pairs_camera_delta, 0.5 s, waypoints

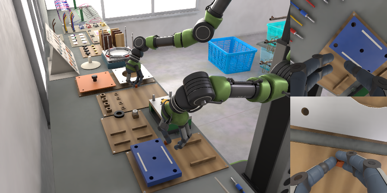R -56 -72 1478, 9 85 52, 81 -37 46, 3, tips 0 -12 144, 12 3 145, -12 13 146. L 95 150 844, 3 85 52, -82 -28 50, 18, tips 0 18 145, 12 -17 146, -12 -17 146. Base. Camera 737, -3 -85 -52

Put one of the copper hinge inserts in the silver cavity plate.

R: position x=+94 y=+21 z=-174 rotation rx=+1.0 ry=-7.6 rz=-6.6 grip=-3 thumb thumb_x=+0 thumb_y=+3 thumb_z=-1 index index_x=+0 index_y=+1 index_z=+0 middle middle_x=+0 middle_y=-5 middle_z=-2 | L: position x=+0 y=+0 z=+0 rotation rx=+0.1 ry=+0.0 rz=+0.0 grip=+1 thumb thumb_x=+0 thumb_y=+0 thumb_z=+0 index index_x=+0 index_y=+0 index_z=+0 middle middle_x=+0 middle_y=+0 middle_z=+0 | base forward=+0 left=+0 turn_left=+0.0
